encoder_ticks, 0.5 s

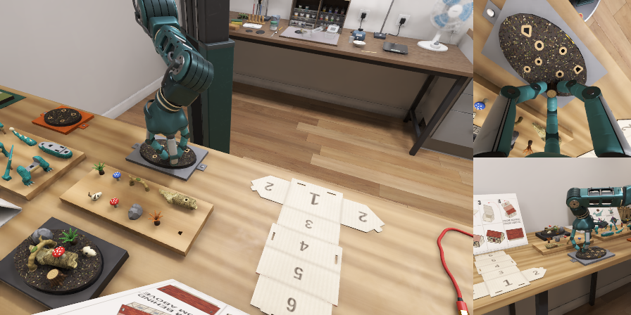R joints -85 25 62 -34 -110 -59, 172 388 39, 0 0 -100, -75 66 0, 21, tips 0 -19 152, 16 9 153, -16 9 152. Torso joints 827. Base. Camera 307 887 477, -42 -62 -66, -85 52 5
1082,2333,2757,1665,798,1376,21,0,-19,152,16,9,153,-16,9,152,827,0,0,2048

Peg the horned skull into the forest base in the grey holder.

1085,2274,2910,1664,774,1349,23,0,-19,152,17,10,153,-17,10,152,827,0,0,2048
